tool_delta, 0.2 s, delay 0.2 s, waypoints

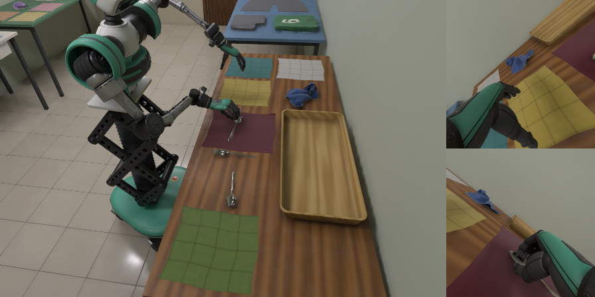R 25 871 1230, 53 85 -8, 84 -53 -12, 15, tips 16 33 124, 20 62 125, 4 63 125, -13 65 122, -28 63 109. L 24 757 1523, 0 100 0, -99 0 16, 96, tips 15 12 123, 21 -106 124, 4 -106 125, -13 -107 122, -28 -104 102. Base. Camera 1680, -2 66 75, 100 3 0

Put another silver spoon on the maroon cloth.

R501501497500500500514t500491500i500507500m500507500r500506500l500509500 L500500500500500501500 B500499500
